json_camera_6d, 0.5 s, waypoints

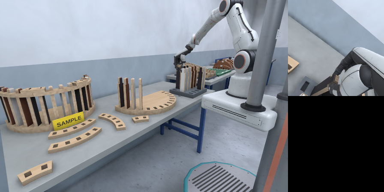R 335 -261 1421, 1 95 32, -70 -22 67, 6, tips 22 47 176, 24 85 178, 9 62 97, -14 57 87, -30 56 78. Base. Camera 402, -2 -95 -31
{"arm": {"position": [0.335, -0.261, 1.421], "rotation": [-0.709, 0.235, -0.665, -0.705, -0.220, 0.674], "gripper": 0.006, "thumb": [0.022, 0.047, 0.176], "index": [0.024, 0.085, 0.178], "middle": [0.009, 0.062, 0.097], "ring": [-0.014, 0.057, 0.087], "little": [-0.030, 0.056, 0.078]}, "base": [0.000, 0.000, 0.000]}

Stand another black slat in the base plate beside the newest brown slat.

{"arm": {"position": [0.334, -0.262, 1.419], "rotation": [-0.709, 0.235, -0.665, -0.705, -0.219, 0.675], "gripper": 0.000, "thumb": [0.024, 0.074, 0.167], "index": [0.027, 0.060, 0.168], "middle": [0.009, 0.062, 0.090], "ring": [-0.015, 0.059, 0.080], "little": [-0.030, 0.058, 0.073]}, "base": [0.000, 0.000, 0.000]}
